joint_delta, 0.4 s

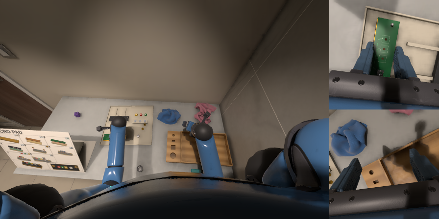R joints -6 -23 140 -8 -88 -145, 384 -214 162, 49 -8 -87, -47 -86 -18, 94. L joints -4 -1 100 -28 -96 -97, 442 295 43, 6 47 -88, 99 -13 0, 41. Torso joints 708. Base. Camera 99 -10 840, 53 -7 -84, -14 -99 0

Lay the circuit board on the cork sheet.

R500501500500500500500 L500500490500508505513 B500500500
